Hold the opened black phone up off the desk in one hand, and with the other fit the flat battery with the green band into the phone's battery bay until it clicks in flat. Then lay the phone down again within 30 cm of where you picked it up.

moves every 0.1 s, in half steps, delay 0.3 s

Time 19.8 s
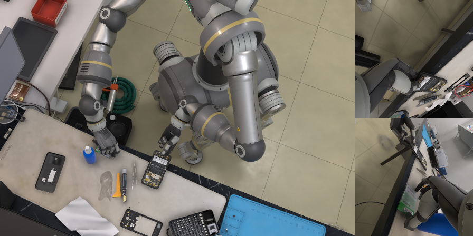C568 R465955398479594472577499436038t510504595i513573597m505536561r492534554l482532549e469891495 L516955395445496417502400503001t513468604i520455605m505455605r492467550l482467545e584897384

Rt506502500
R500500500500500500500t507502500
hold
Rt505501500
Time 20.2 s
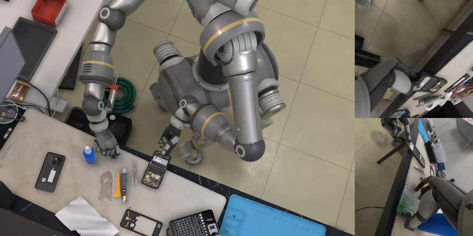C568 R465954397478594474573498431038t510504596i513573597m505537562r492534555l482532550e469890495 L516955395445496417502400503001t513468604i520455605m505455605r492466548l482465543e584897384

Li494522487r500499499
hold
Rt502497504i500503503
R502500500t502496506i500505505
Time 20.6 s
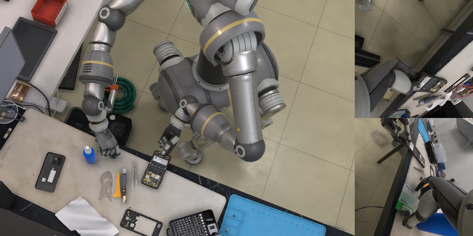C568 R465954397478594475573499431037t514505596i513573597m505537562r492534555l482532550e469890495 L516955395445496417502400503001t513468604i520455605m505455605r492466548l482465543e584897384

R502498502502496498500t501495505i500504504
R501502512504488496500t500496503
R502504516507482495500t500495501
R503502510505488494500t499498500
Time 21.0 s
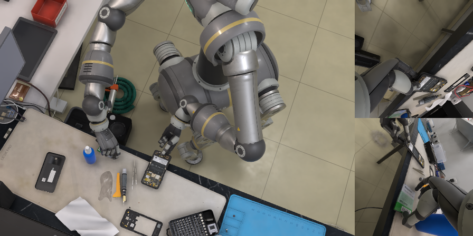C568 R466953397478594475573499432041t515504600i512578601m505537562r492534555l482532550e469890495 L516955395445496417502400503001t513468604i520455605m505455605r492465547l482465543e584897384

R502506504
hold
R500506500
R498506500
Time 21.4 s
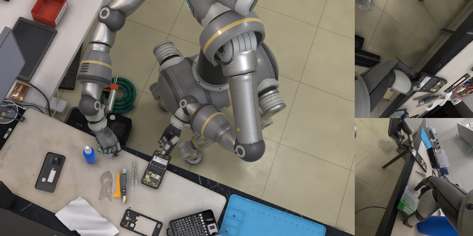C568 R467953399483596476579499438044t513500601i512578601m505537562r492534555l482532550e469890495 L516955395445496417502400503001t513468604i520455605m505455605r492465547l482465543e584897384

hold
Rt502500500
hold
R502506500500502498500t501502499i500499500
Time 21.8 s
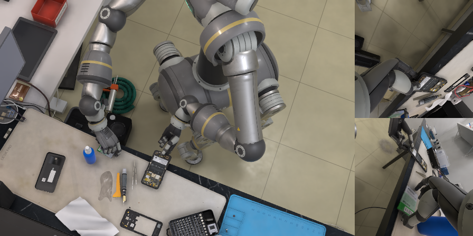C568 R467954399483596477579499438045t512500601i512578601m505537562r492534555l482532550e469890494 L516955395445496417502400503001t513468604i520455605m505455605r492465547l482465543e584897384

R507506495502516496500t500506500i500494500m500500499l501501499
R511506491505528494500t501512500i501488500m500500497r500500498l501500498
R515506490505532492500t502514500i501486499
R513506489505534492500t503507500i501494500m500500497r500500497l501500498
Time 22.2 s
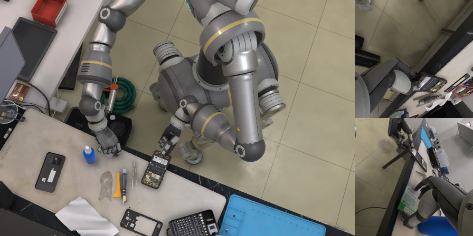C568 R467954399483596478577499437044t511500600i512578601m505537562r492534555l482532550e469890494 L516955395445496417502400503001t513468604i520455605m505455605r492465547l482465543e584897384

R513508489505534492500t503503500i500499500m500500497l500500498
R513508491505534491500t504503500r500500498l500500498e498492496
R511508493505534491500t505504500i500499500m500500498r500500498l500500498e498494496
R509508495503534490500t506505500i500496500m500500498e504506500
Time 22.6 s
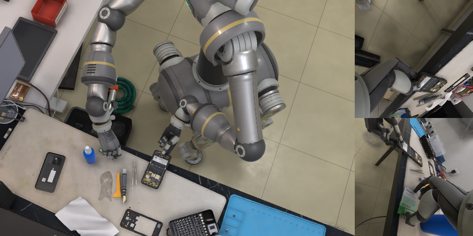C568 R469954397482597486560499420034t508506601i513569601m505537559r492533553l483533548e469889495 L516955395445496417502400503001t513468604i520455605m505455605r492465547l482465543e584897384

R509508495503534490500t507505500i500495500r500501498l500501499e508516503
R507510495503534490500t506505500m500501498l500501499
R507510495503534490500t507505500i501493500
R506510497501536490500t507506499i500492499r500501499l500501499
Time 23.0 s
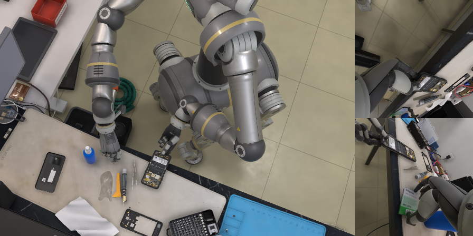C568 R470954396485599493539499408033t506508601i513571601m505537556r492533551l482533546e468888494 L516955395445496417502400503001t513468604i520455605m505455605r492465547l482465543e584897384

R506510497501536490500t507507499i500490499
R506512497501534488500t508508499i500489499
R507512495499534488500t509508499i501487499
R506512497499532492500t510509499i501486499
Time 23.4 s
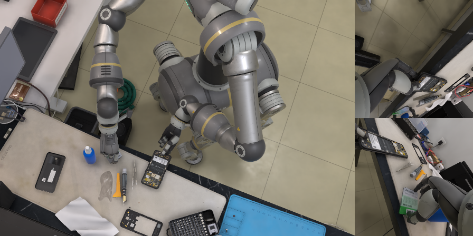C568 R471953395490599497515499401032t505510601i513572601m505538554r492535549l482534545e469889494 L516955395445496417502400503001t513468604i520455605m505455605r492465547l482465543e584897384

Rt510510498i501485498
R506512499498506496500t510511498i500483497r499501499
Rt510512498i500482497l500500499
R506512501500502498500t510513498i501481497m500500499
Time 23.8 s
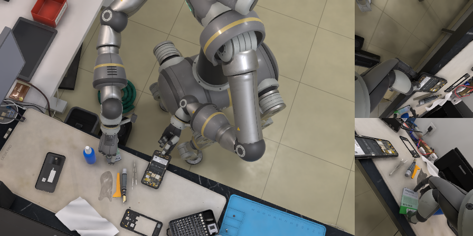C568 R471953395496600499493499400032t504511601i514573602m505538554r492535549l482534544e471891494 L516955395445496417502400503001t513468604i520455605m505455605r492465547l482465543e584897384

Rt510514497i501480496
Rt511515497i502478496r500500499
Rt510516496 Li494523486m498519488r499499500
R504510500i502476495
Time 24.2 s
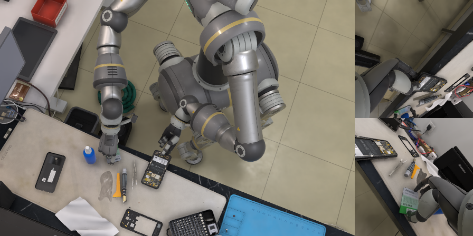C568 R471953394496600500492500400031t505511601i513573602m505538554r491536548l482534544e471891494 L516955395445496417502400503001t513468604i520455605m505455605r492465547l482465543e584897384

R506508499498506498500t510517495i501475494m500500499l500501499
R504508496497520494500t510518495i501474494
R505508494497532492500i502473494
R505510494497538492500t509519494i503472494e514514498
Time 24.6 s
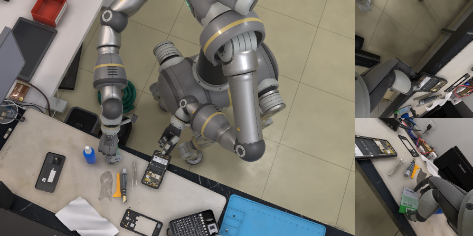C568 R471953395496600500491500400030t506512602i514573602m505538553r491536548l482534543e471891494 L516955395445496417502400503001t513468604i520455605m505455605r491464547l482465543e584897384

R505510494495538491500t508520493i503472493
R505510494495538489500
R505510494495540489500i502470493
R505510494495540491500
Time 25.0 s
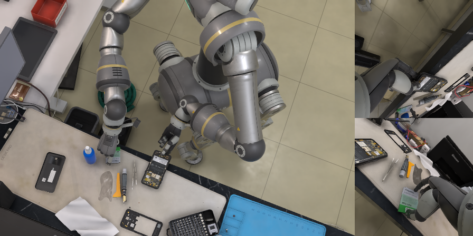C568 R471953394501600499469500405030t507513602i513573602m505538553r491536547l481535543e472893493 L516955395445496417502400503001t513468604i520455605m505455605r491464547l482465543e584897384

R505510494495538493500
R504510496492538495500t507520493i504468492
R504510496492540495500t506520493i505467491e511504491
R504510496493540493500t505520493i504467491e509496487
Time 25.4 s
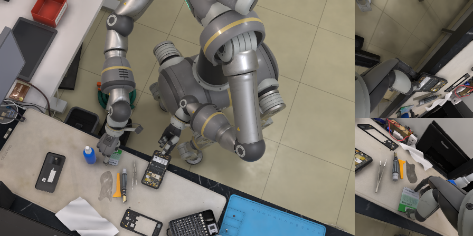C568 R471953393507600496444500417029t508514602i512574602m505538553r491536547l481535543e476896493 L516955395445496417502400503001t513468604i520455605m505455605r491464547l482465543e584897384

R504510496492540495500e517504488
R504510498492540495500e523512489
R504510498494534497500
R504510496496520500500
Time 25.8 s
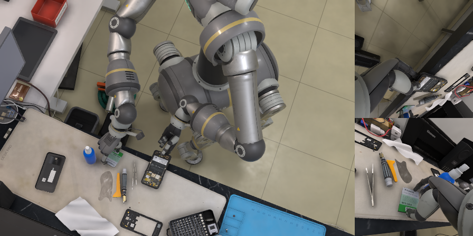C568 R471953392509599489424500436029t507514602i514574602m505538553r491536547l481535543e478896491 L516955395445496417502400503001t513468604i520455605m505455605r491464547l482465543e584897384

hold
hold
R502506498498502500500t504517495i502478496
R502504498t501504500i500495500
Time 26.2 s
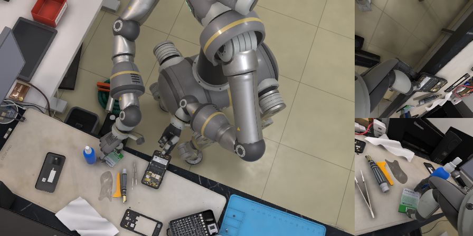C568 R472953392508599485413500451029t506514602i513574602m505538553r491536547l481535543e481897489 L516955395445496417502400503001t513468604i520455605m505455605r491464547l482465543e584897384

R502502498t500499500i500500501
R502498498t500499501i500501502
R502494498t500499501
R502486498500494502500t500498501i500502502
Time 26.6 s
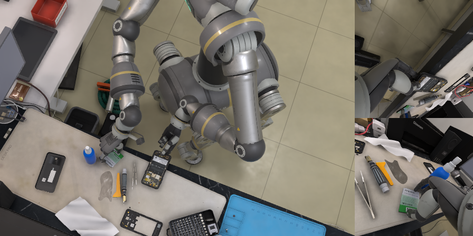C568 R472953392508598485413500452029t506514602i513574602m505538553r491536547l481535543e481898489 L516955395445496417502400503001t513468604i520455605m505455605r491464547l482465543e584897384

R502474500505460507500t503492502i500504502m500499504r500500501l500499503
R504468504511430509500t505489502i500505502m500500505r500498505
R502476504509446507500t505489501m500500505l501498505
R502492500504478502500t504492500i499502500m500500505r500499503l500499502
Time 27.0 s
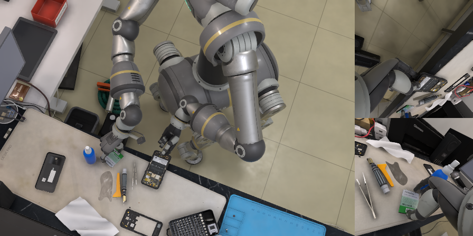C568 R472950392508599486415499447032t506512603i513576604m505538553r491536547l481535543e481897489 L516955395445496417502400503001t513468604i520455605m505455605r491464547l482465543e584897384

R502500498t502494500m500500504r500500502l501498503e494494499
Rt502496500m500499504r500500502l501499502e494494499
Ri500501500m500500502r500499502
Rr500500502l500500501
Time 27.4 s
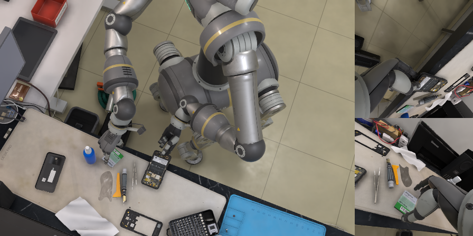C568 R473947392507600493436499423046t511500604i513581606m505537559r491534552l481533547e474894492 L516955395445496417502400503001t513468604i520455605m505455605r491464547l482465543e584897384

Rl500500501
hold
R502502500502490500500t500503497i500498498r500500501
R504500502504470504500t500505494i500497496
R502498504505448511500t500505494i500496495
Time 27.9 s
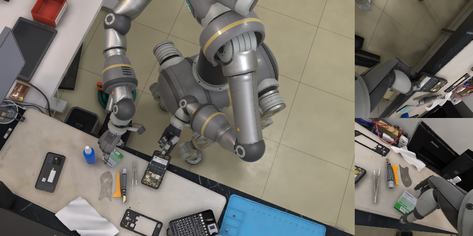C568 R472946392507600493436499423050t513497605i512582606m505537562r491534555l482532549e474893492 L516955395445496417502400503001t513468604i520455605m505455605r491464547l482465543e584897383

R504496504505432513500t500504494i500496494
R506498505504426515500t500504500i500496500
R506496505502424514500t500512499i501487499m500500498r500500498l500501499e478466500
R507496507500424516500t500501499i500499499m500500501r500501500l500501500
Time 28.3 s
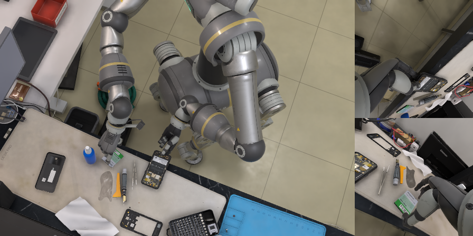C568 R473946393503600498459499409042t513503599i513577602m505537562r491534555l482532550e471891493 L516955395445496417502400503001t513468604i520455605m505455605r491464547l482465543e584897383

R505496507498424516500t500506498i500495499m500500499r500500499
R507498509496422516500t501509497i501492498m500500498r500500498l501500498
R505496507494422515500t501513498i501486498l501500498
R505498507492432513500t501508499i501492499m500500497r500500498
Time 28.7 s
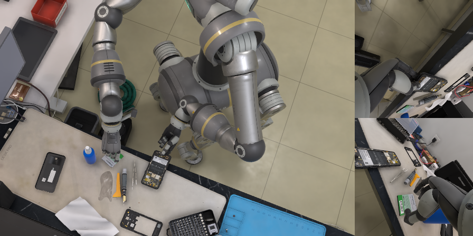C568 R474945394493600498514499401031t513509598i513570600m505537562r492534555l482533549e467885494 L516955395445496417502400503001t513468604i520455605m505455605r491464547l482465543e584897383

R506498505493448507500t499487501i499513499m500500503r500500502l500500501
R504500504495468506500r500500502
R502500502
R500500500500496500500m500500501r500500501l500500501
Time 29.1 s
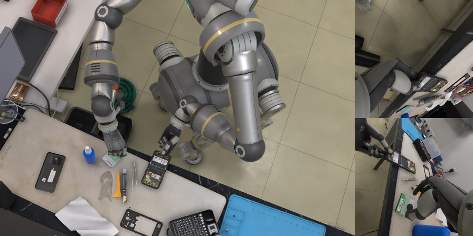C568 R475945395486598488562499422016t514520596i514559598m505537559r492534553l482533548e467884493 L516955395445497417502400503001t513468604i520455605m505455605r491464547l482465543e584897384

Rr500500501l500500501
hold
hold
R496512498502502500500
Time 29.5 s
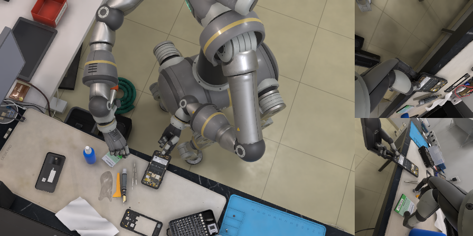C568 R475944395486598485570499428038t512505597i513575598m505537562r492534555l482533549e468885492 L516955395445496417502400503001t513468604i520455605m505455605r491464547l482465543e584897384

R493526493504502498500
R491540489504500496500
R489542489504500496500
R493536493
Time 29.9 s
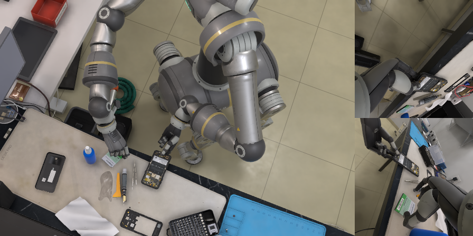C568 R475946395486598486569500428039t512504597i513575598m505537562r492534555l482533550e468885492 L516955395445496417502400503001t513468604i520455605m505455605r491464547l482465543e584897384

R496526498502500498500
R500514500
R500506500
hold
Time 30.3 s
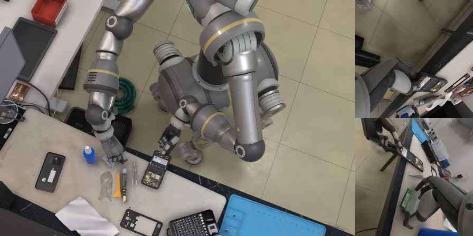C568 R473954393488599489569500428039t512504597i513575598m505537562r492534555l482533550e476888486 L516955395445497417502400503001t513468604i520455605m505455605r491464547l482465543e584897384

hold
R500510500t500502498i500499498
R498514500t500505495i500496494
R498516500t500506495i500495495
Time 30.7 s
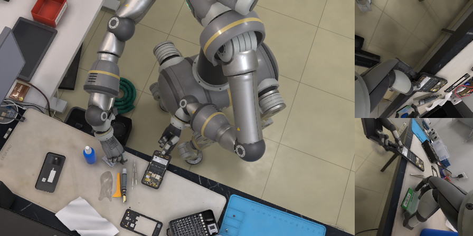C568 R473955393489599489569500428039t512504597i513574597m505537562r492534555l482533550e477888484 L516955395445496417502400503001t513468604i520455605m505455605r491464547l482465543e584897384

R500516500i500494496
Rt501506498i501495499
Ri501495500
Rt501501500i500499500
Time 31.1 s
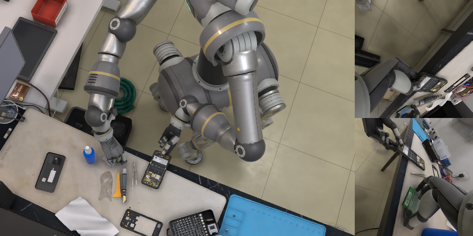C568 R473956393489599489569500428033t512508592i513570592m505537562r492534555l482533550e478888484 L516955395445497417502400503001t513468604i520455605m505455605r491464547l482465543e584897384

Rt500502501i500495500m500500498r500500499l500500499
Rm500500497r500500498l500500498
hold
Rm500500498r500500498l501500498 Li494524485m498519489
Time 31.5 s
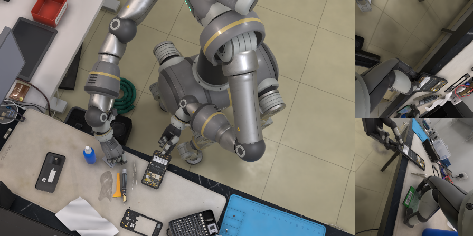C568 R473956393489599489569500428029t513511591i513569591m505537562r492534555l482533550e479889483 L516955395445497417502400503001t513468604i520455605m505455605r491464547l482465543e584897384

R500506502 L500498500
L500494500
R498504502 L500490498
Rt501503500m500500499r500501499 L498486498
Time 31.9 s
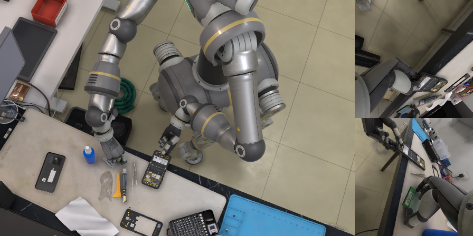C568 R473956393489599489569500428030t512510591i513568591m505537559r492534553l482533547e479889483 L516955395445496417502400503001t513468604i520455605m505455605r491464547l482465543e584897384

R500502502 L498482500
R500500502 L500476500
R500498502 L498476496
R500494502t501505499i501494499 L497476494
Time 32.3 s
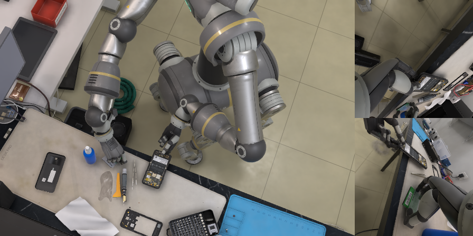C568 R473956393489599489569500428030t512510591i513568591m505537558r492534552l482533547e479888483 L516953395445497417502400503001t513468604i520455605m505455605r491464547l482465543e584896383

R500490502 L497480494500502500500
R500484500t500506499i501494499 L494482495500504500500
R500476500t499507498i501493498m500500499r500500499l500501499 L492486495500510500500i495523486m498520486
R500466500i501492498e477482509 L488490497500516500500
